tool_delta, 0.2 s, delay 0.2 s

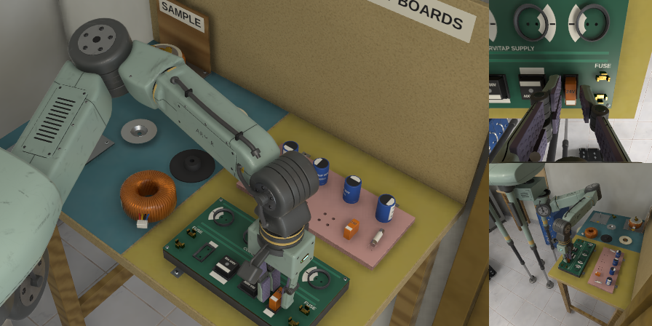R 52 947 649, 0 100 0, 77 0 -64, 23. Base. Camera 1008, 0 71 70, 100 0 0

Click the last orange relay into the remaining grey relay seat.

R559501475500500500503 B500500500
